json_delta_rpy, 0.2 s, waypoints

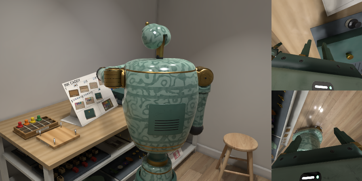R 350 -215 691, 0 0 -100, 0 -100 0, 110. L 577 101 940, 0 0 -100, 97 24 0, 36. Base. Camera -1188 292 1573, 94 -13 -32, -13 -99 2

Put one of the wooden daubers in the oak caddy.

{"right": {"position": {"x": 0.7, "y": -0.5, "z": -0.5}}, "left": {"position": {"x": 0.8, "y": -0.8, "z": -0.4}, "rotation": {"roll": 0.1, "pitch": 0.1, "yaw": 0.0}}, "base": {"forward": 7.5, "left": -6.4, "turn_left": 0.0}}
